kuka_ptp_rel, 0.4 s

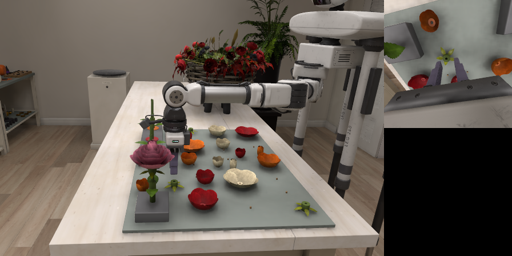R joints -49 97 93 57 -98 -91 2, 862 235 977, 0 0 -100, -17 -99 0, 30. Torso joints 669. Base. Camera 1053 999 1381, -29 -90 -33, -96 29 4

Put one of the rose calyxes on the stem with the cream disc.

PTP_REL {A1 -0.44, A2 -1.60, A3 0.26, A4 0.30, A5 1.12, A6 1.08, A7 -0.32}
